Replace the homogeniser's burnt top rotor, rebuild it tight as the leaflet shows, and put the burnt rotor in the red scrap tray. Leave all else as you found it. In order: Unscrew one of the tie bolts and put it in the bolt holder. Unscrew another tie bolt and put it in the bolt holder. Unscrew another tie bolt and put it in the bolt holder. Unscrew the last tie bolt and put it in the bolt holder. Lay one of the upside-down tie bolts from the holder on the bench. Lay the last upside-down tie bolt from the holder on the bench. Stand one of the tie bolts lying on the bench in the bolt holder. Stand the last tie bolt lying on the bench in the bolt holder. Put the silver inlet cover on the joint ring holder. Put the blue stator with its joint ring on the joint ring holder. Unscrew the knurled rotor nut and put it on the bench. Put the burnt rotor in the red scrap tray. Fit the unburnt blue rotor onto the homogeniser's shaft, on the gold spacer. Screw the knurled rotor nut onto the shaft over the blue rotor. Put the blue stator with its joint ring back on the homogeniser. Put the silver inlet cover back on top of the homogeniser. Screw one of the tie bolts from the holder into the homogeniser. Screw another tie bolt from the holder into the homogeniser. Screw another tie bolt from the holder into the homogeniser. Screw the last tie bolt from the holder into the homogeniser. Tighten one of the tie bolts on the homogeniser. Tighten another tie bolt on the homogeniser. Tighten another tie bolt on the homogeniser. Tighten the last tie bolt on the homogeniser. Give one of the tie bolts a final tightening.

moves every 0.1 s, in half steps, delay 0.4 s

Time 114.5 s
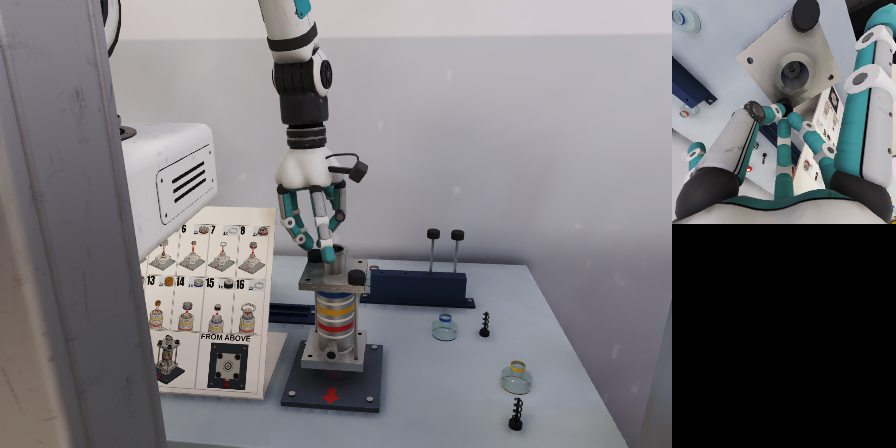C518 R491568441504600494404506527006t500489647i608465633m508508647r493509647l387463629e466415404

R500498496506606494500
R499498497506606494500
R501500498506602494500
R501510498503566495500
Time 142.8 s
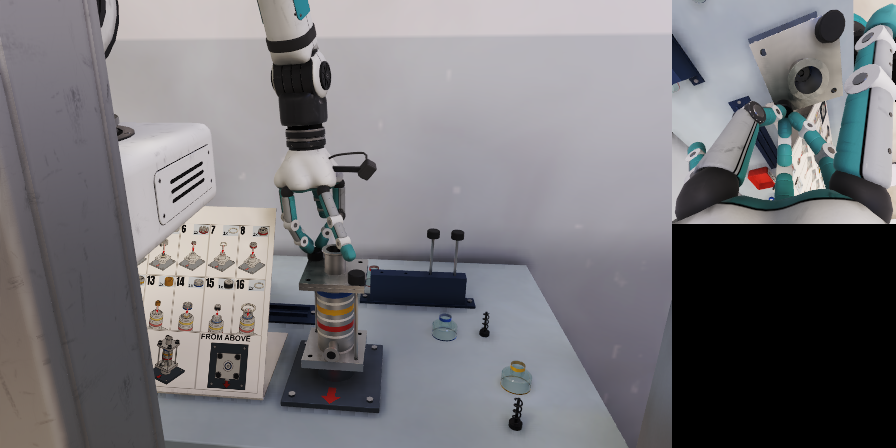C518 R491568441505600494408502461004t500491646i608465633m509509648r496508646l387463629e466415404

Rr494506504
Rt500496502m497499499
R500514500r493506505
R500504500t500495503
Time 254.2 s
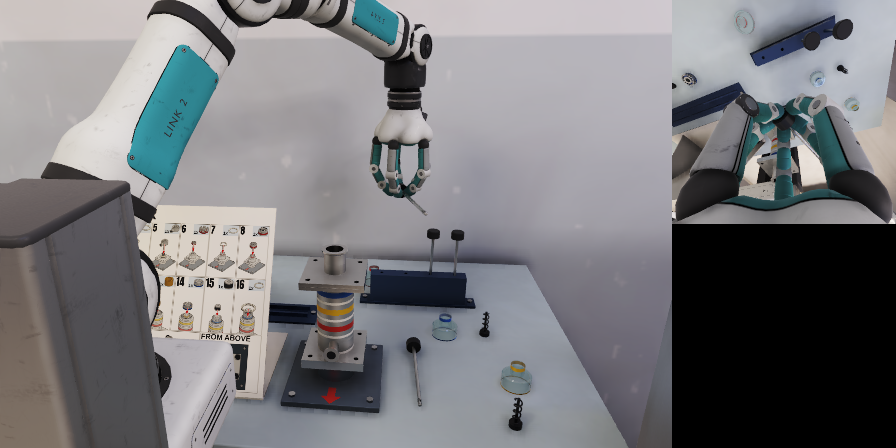C518 R529558484500600500516500401013t500486643i517494646m509512644r491512644l483494645e472478402

hold
hold
Rm487483486l527506482
hold
R498498499501500498500
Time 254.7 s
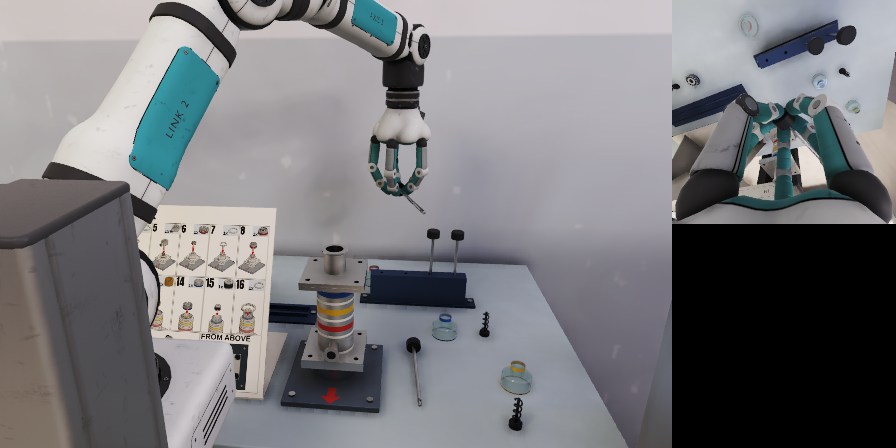C518 R529558484499600500516500401013t500486643i517494646m509512644r491512644l483494645e472478402

R498498499509500500500
R497502501521500502500
R497504501531500505500
R495504502536500506500
R494504503539500507500
R493506505544500508500
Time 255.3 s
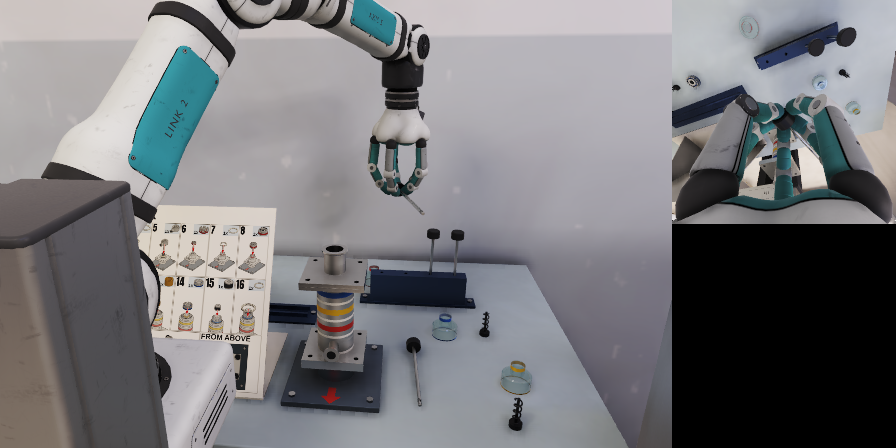C518 R529559484499600504516505401013t500486643i517494646m509512644r491512644l483494645e471476399

R494510506548500508500
R493510505548500508500i471507479r513483487
R493510505548500508500
R494510506548500508500
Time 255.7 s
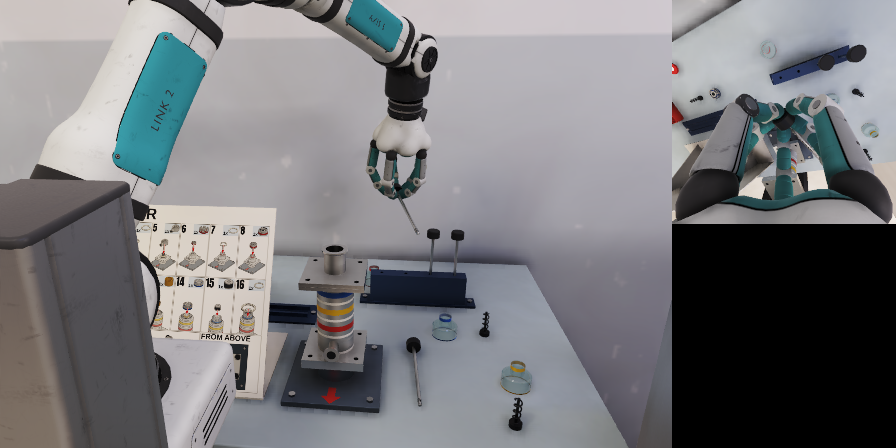C518 R528560486495596527515527405012t500486643i517494646m509512644r491512644l483494645e469472393

R494512506550500509500
R494512506550500509500
R493512505548500508500
R494512508550500509500
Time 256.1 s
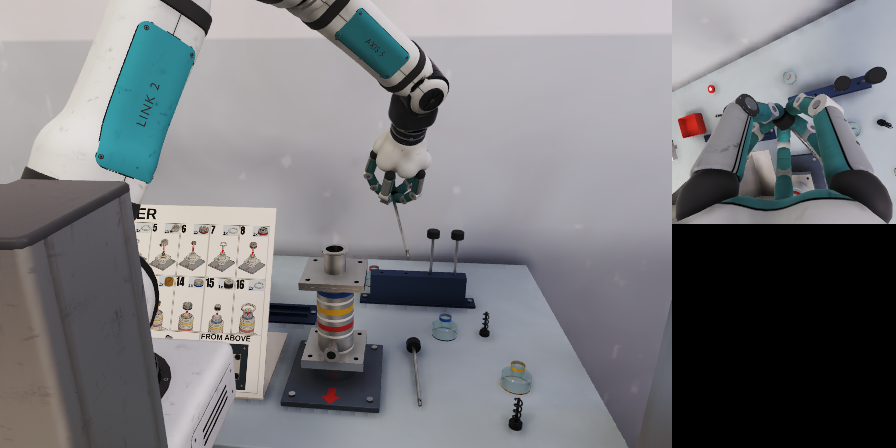C518 R526562489490578562512562423013t500486643i517494646m508512644r491512644l483494645e469468385

R495510509550500509500
R495510509548500508500
R494510508545500506500m488483487
R494510508542500507500
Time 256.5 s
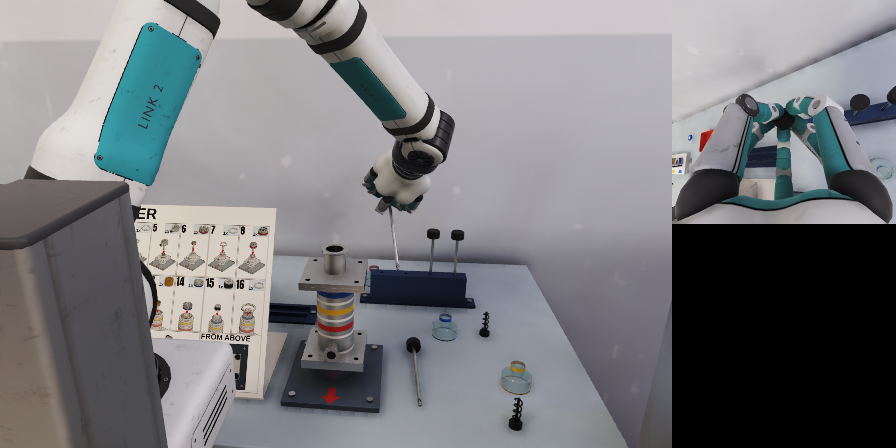C518 R525564491486552585508586449013t500486643i517494646m508512644r491512644l483494645e474471386

R494508506537500506500
R495506504531500505500
R495504502523500503500
hold
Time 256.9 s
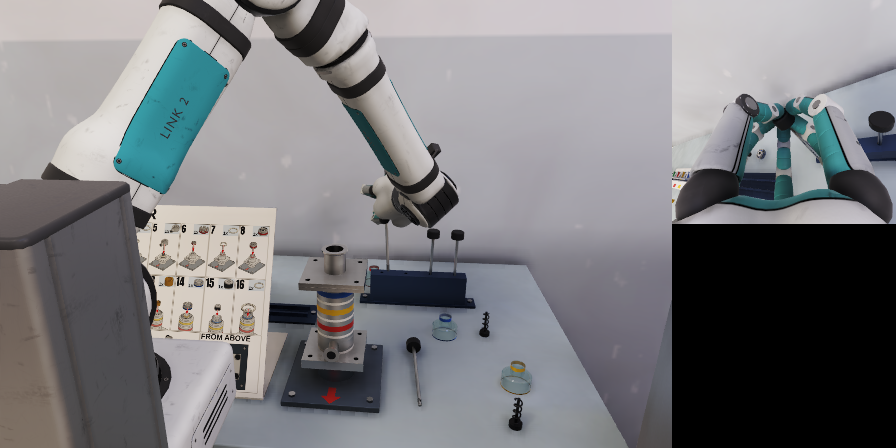C518 R524566494484520597503598480013t500486643i517494646m509512644r491512644l483494645e483478392

hold
R498496499
hold
hold
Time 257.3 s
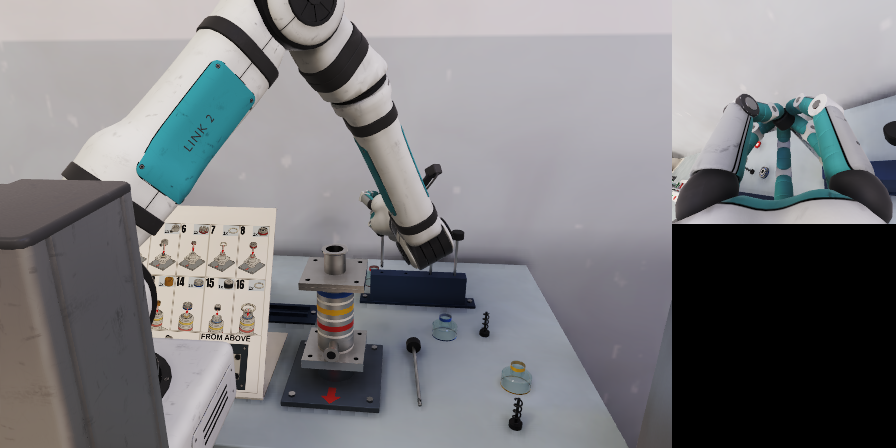C518 R523567495484500599500600500013t500486643i517494646m509512644r491512644l483494645e488484396

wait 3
Rt500514491i470506478r512483487
hold
hold
R498504499
R498508499502500501500
R498510499
R499510497503500499500
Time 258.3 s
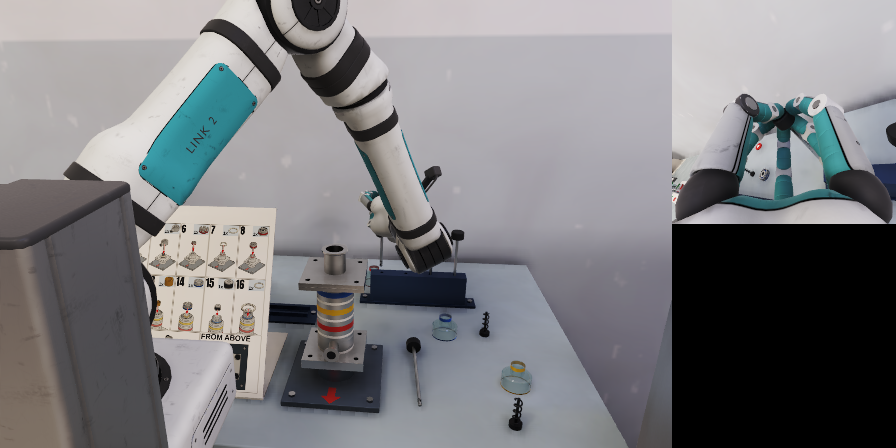C518 R523567495484500599499600500012t500486643i517494646m509512644r491512644l483494645e488484396

R499510497
R499506497
R499504497
R499504497
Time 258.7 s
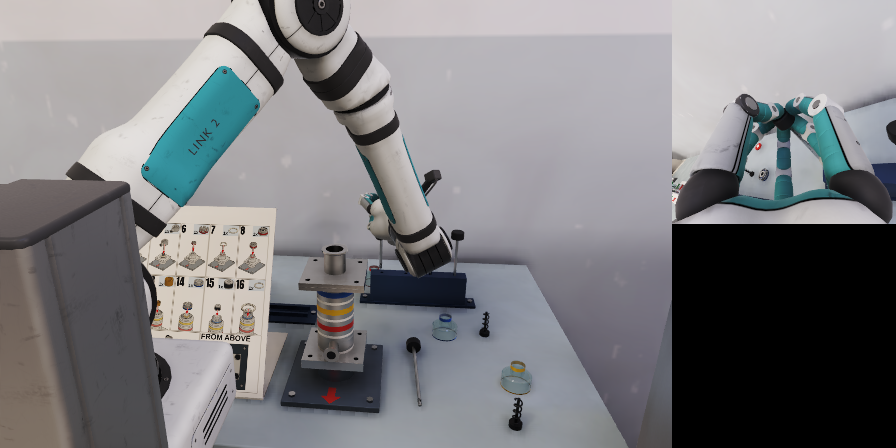C518 R523569496484499599499600501012t500486643i517494646m509512644r491512644l483494645e489486397

R498506499
R498508499
R496510498m489485488r512485487l527507481
R497510496
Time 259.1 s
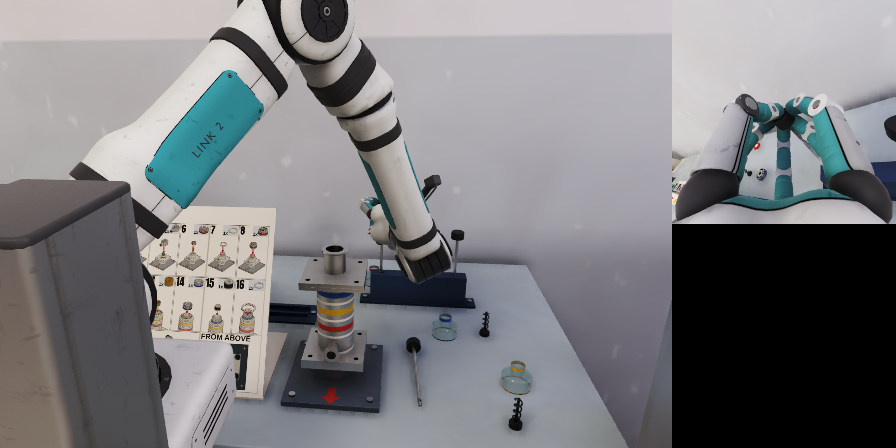C518 R523571495484498599500600502012t500486643i517494646m508511644r491511644l483494645e490487398

hold
Rr512486488
R498510499
hold
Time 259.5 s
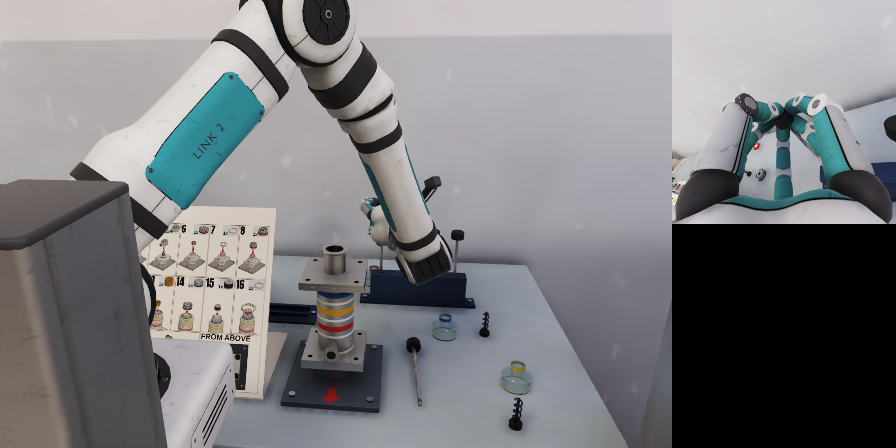C518 R523571496484497599500600503012t500485644i517493646m508510644r491510644l483493646e491487398

R498508499
R499500497
R497492496
R497490496
R498490499
hold
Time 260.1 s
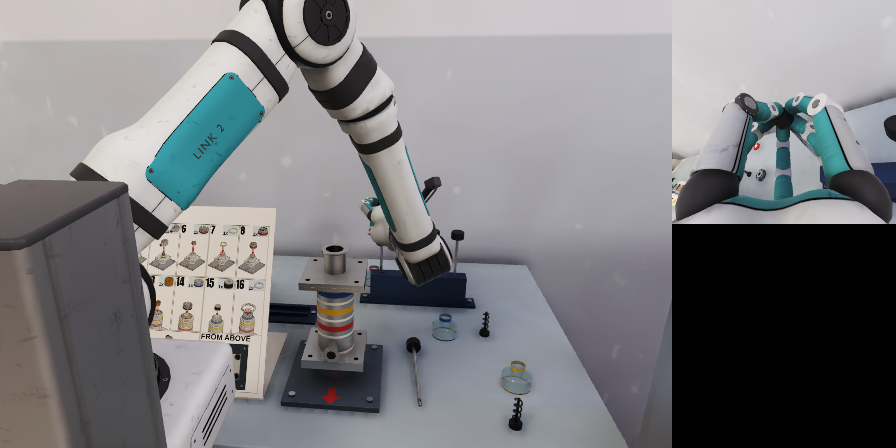C518 R523571496484498599500600502012t500485644i517493646m508511644r491511644l483493645e491487398

hold
hold
hold
hold
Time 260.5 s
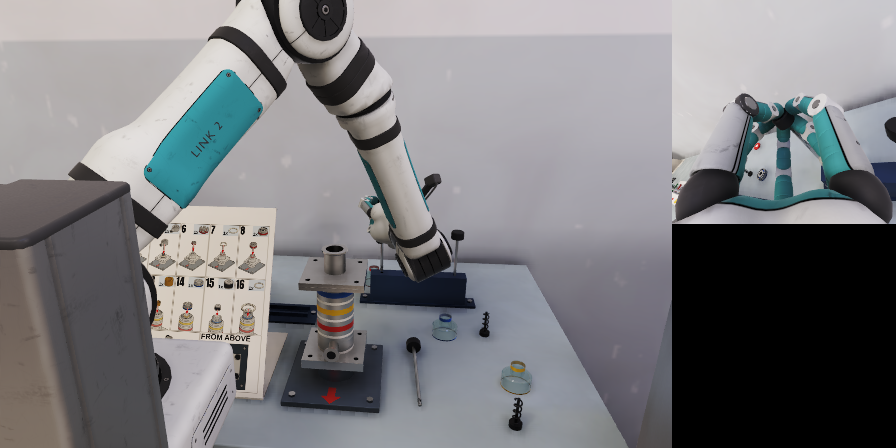C518 R523570496484498599499600502012t500486644i517493646m508511644r491511644l483494645e490486398

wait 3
R497498496
R497500496
R499502497t500515490i470507477m489486489r511485489l528506480
R499502497
R499502497
R498504499
R498504499
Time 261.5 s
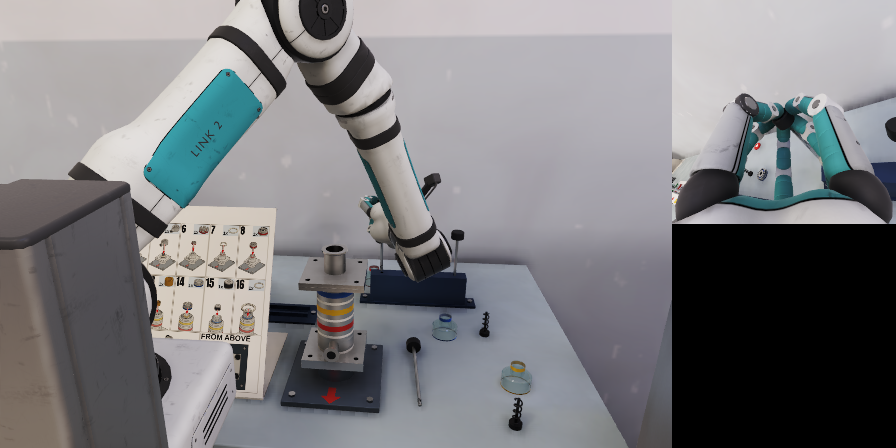C518 R523570495484498599499600502012t500486644i517493646m508511644r491511644l483494645e490486398

R498506499
hold
R497506496
hold
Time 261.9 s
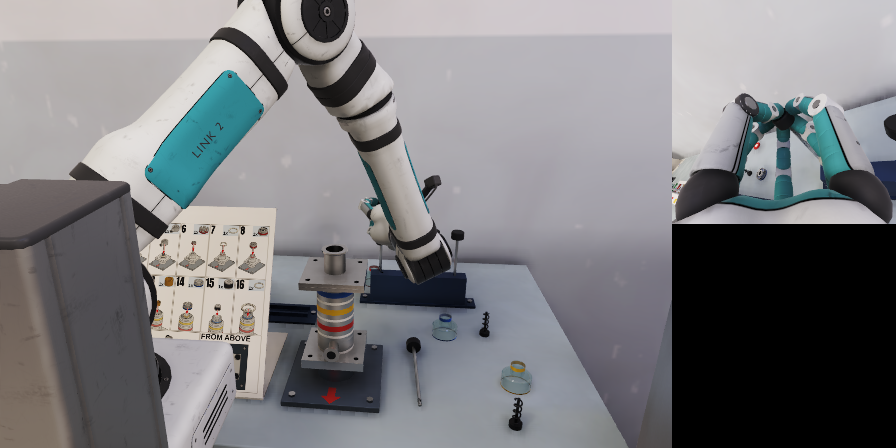C518 R523571495484498599500600502012t500486643i517494645m508511644r491511644l483493645e490487398

hold
R498506499
hold
hold
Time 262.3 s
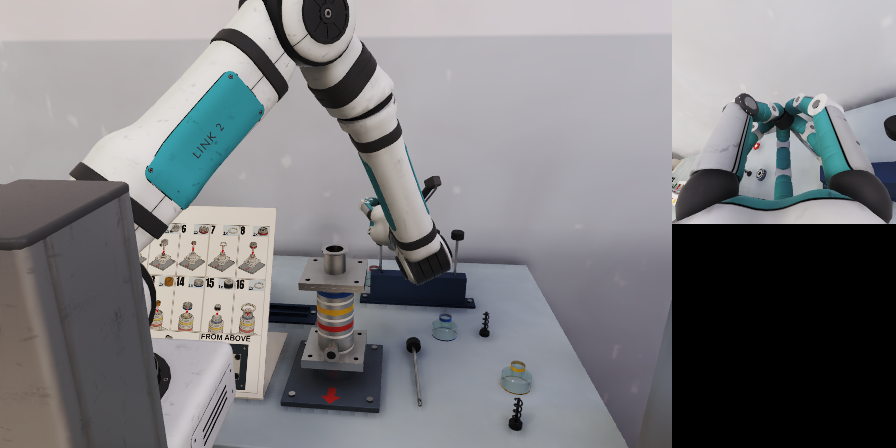C518 R523571495484498599500600502012t500486643i517493645m508511644r491511644l483493645e490487398

R497498496
R497492496
R498492499
hold
Rm490485489r512486489l528507481
hold
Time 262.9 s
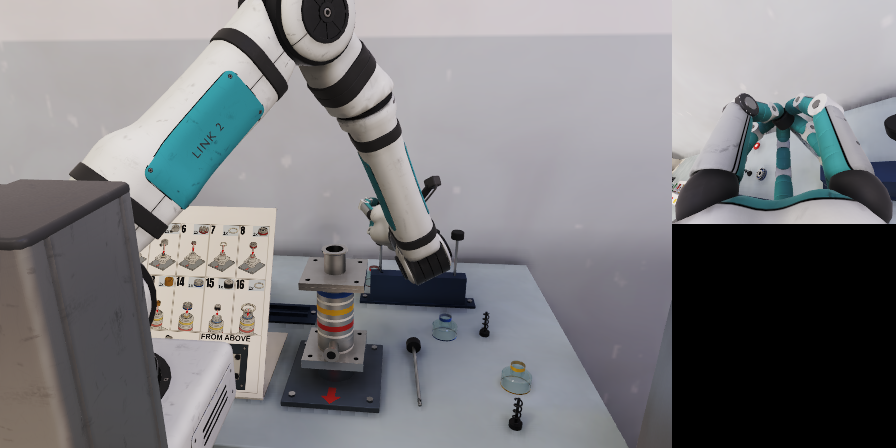C518 R523570495484498599499600502012t500486643i517494645m508511644r491511644l483493645e490486398

hold
hold
R497498501
hold
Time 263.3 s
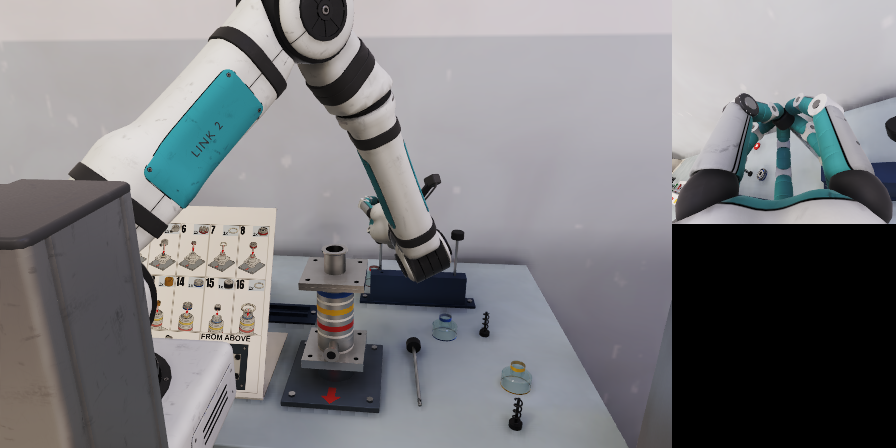C518 R523570495484498599499600502012t500486643i517494645m509511644r491511645l483494645e490486398

R496502498
R497504496
R498504499
R500504500
R498506499
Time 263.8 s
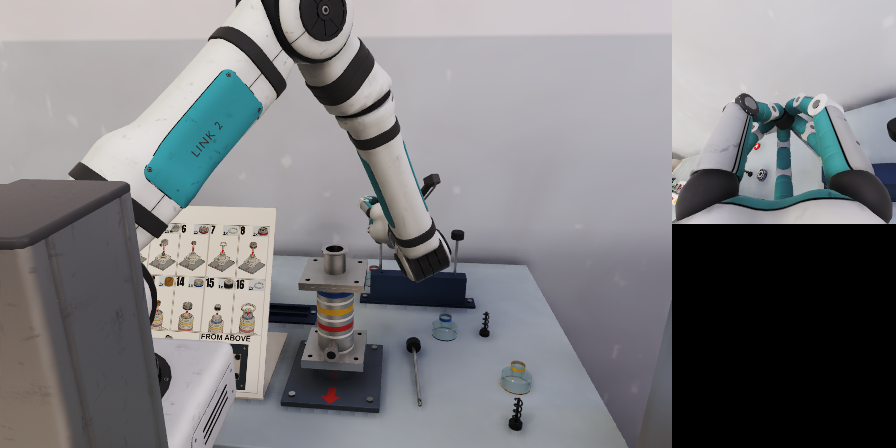C518 R523570496484498599500600502012t500486643i517494645m509511644r491511645l483494645e490486398

hold
hold
R499506497
hold
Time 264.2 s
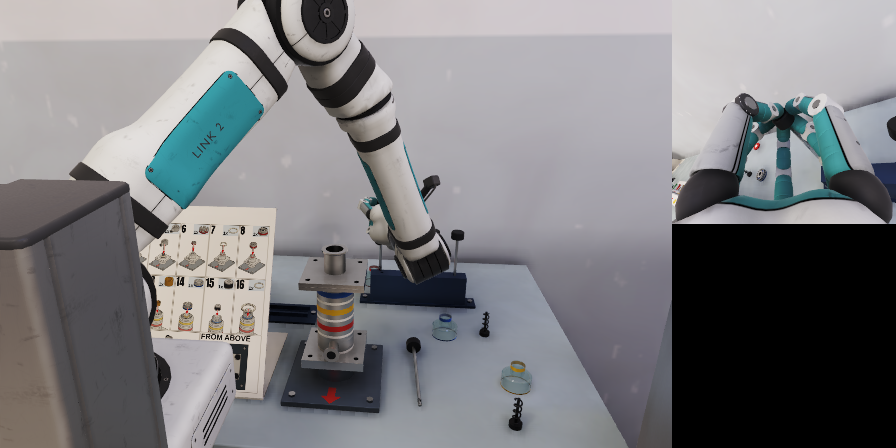C518 R523571496484498599500600502012t500486643i517493645m509511644r491511645l483493645e490487398

hold
hold
R496498498
R496492498
Ri469506477l529507480
R499494497
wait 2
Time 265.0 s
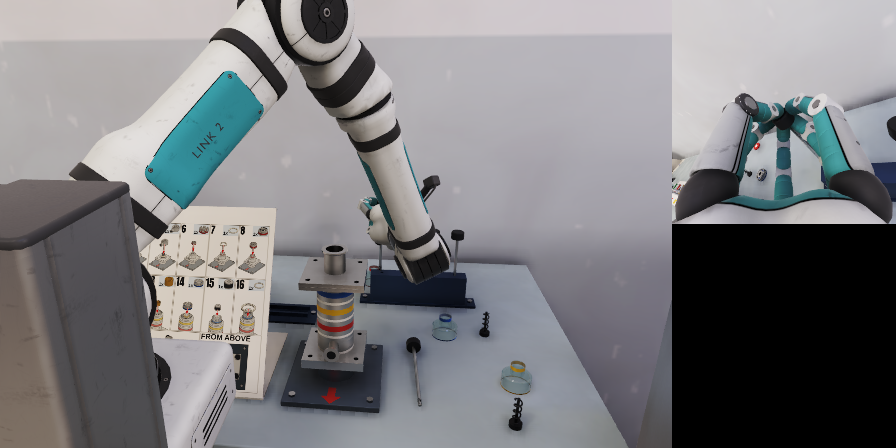C518 R523570496484498599499600502012t500486643i517493645m509511644r491511645l483494645e490486398

R501496494
R505498491
hold
R499502497
R498504499
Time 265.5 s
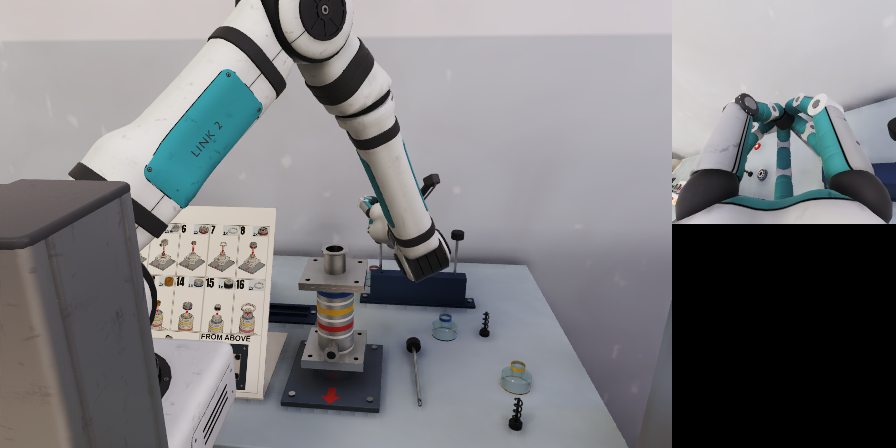C518 R523570496484498599499600502012t500486643i517493645m509511644r491511645l483494645e490486398

R498504499
R499504497
hold
R499506497
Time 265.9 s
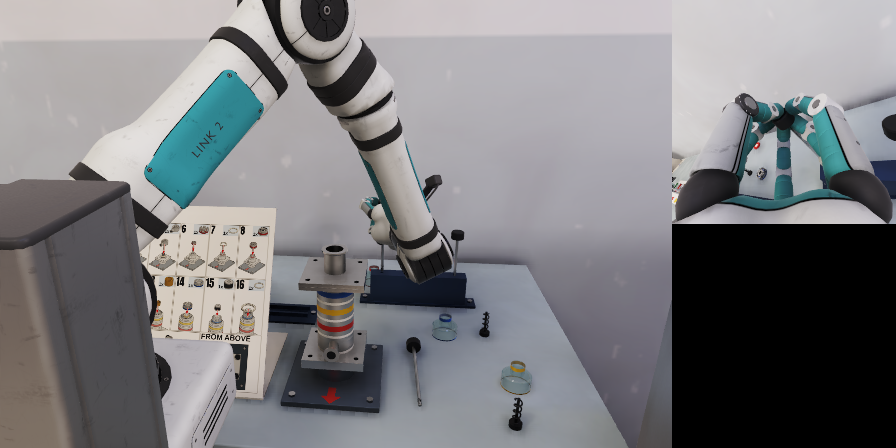C518 R524571495484498599499600502012t500486643i517493645m509511644r491511645l483494645e490487398

R498506499
Rm490486489r511486489l528506480
hold
hold
R499498497
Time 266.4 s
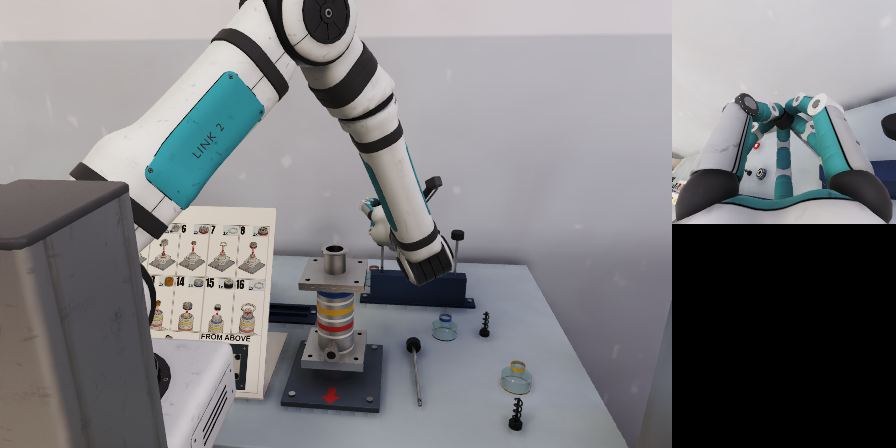C518 R524571495484498599500600502012t500485643i517493645m509511644r491511644l483493645e491487398

R497492496
hold
R498494499
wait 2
R499474497
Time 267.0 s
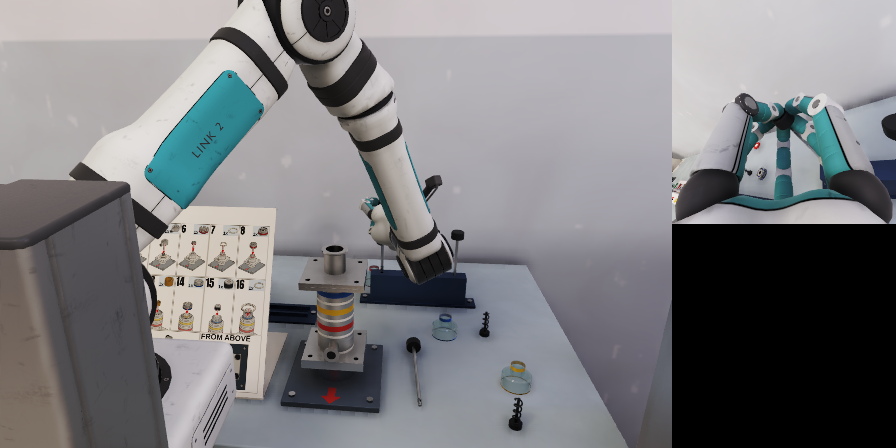C518 R524570495484498599499600502012t500486643i517493645m509511644r491511645l483493645e490486397

R499450497
R497432496
R497424496
R498416499
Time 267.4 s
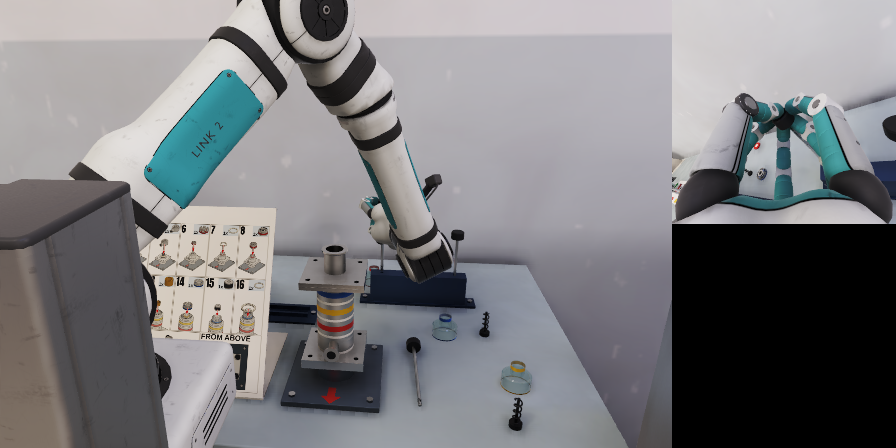C518 R524570495484498599499600501012t500486643i517493645m509511644r491511645l483493645e490486397

R498414499t499515490i469507476
R498416499
R499420497
R499428497
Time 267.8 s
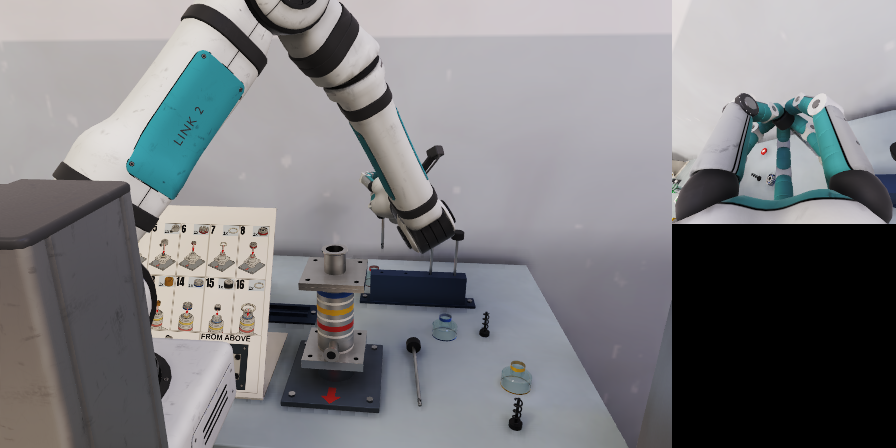C518 R524555495484498599499600502012t500486643i517493645m509511644r491511645l483493645e484479393

R499442497
R499466497
hold
hold
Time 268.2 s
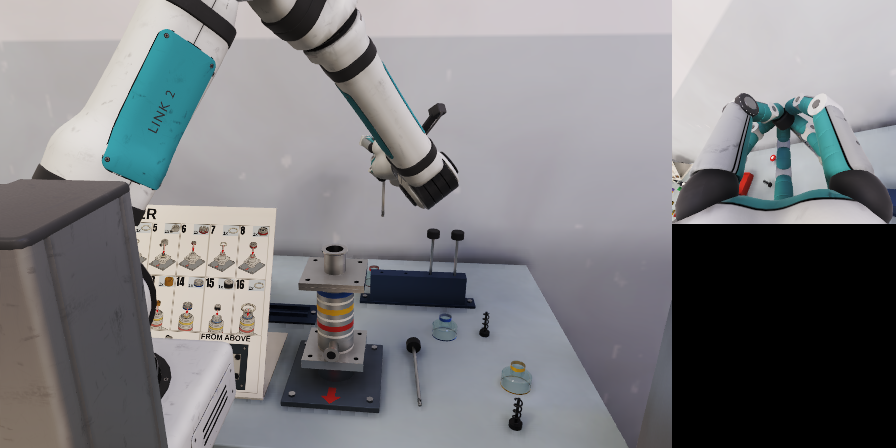C518 R524538495484498599499600501012t500486643i517493645m509511644r491511645l483493645e476472386

hold
hold
hold
hold
hold
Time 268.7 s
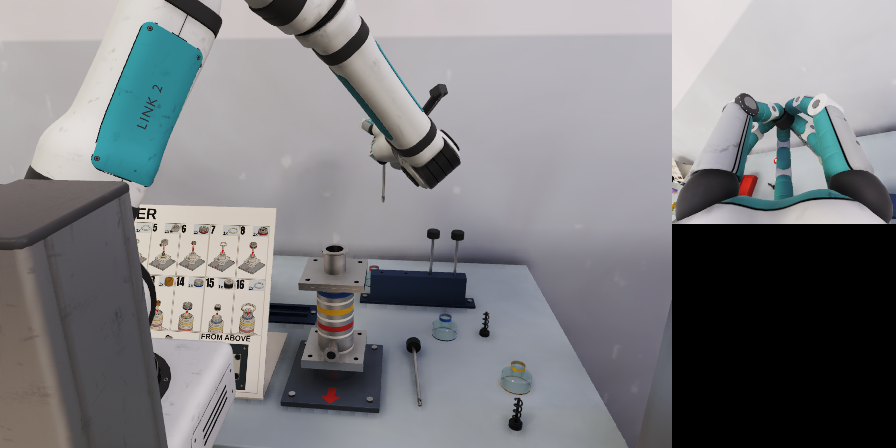C518 R524532495484498599499600502012t500486643i517493645m509511644r491511645l483494645e472469383

hold
R498520499
R498542499
R498562499497500501500
R499572497
R499578497
R501582498498500499500
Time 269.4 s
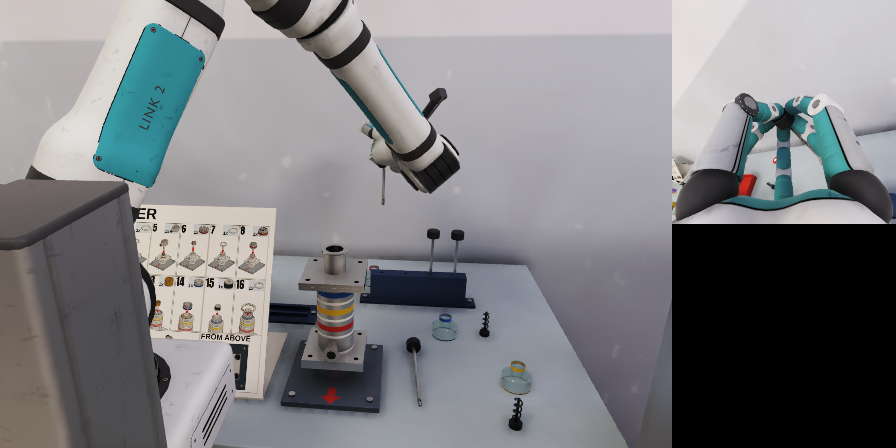C518 R523537495484498599500600502012t500486643i517493645m509511644r491511645l483494645e474471385

R498580499
R498574499498500499500
R498564499
R499552497498500499500
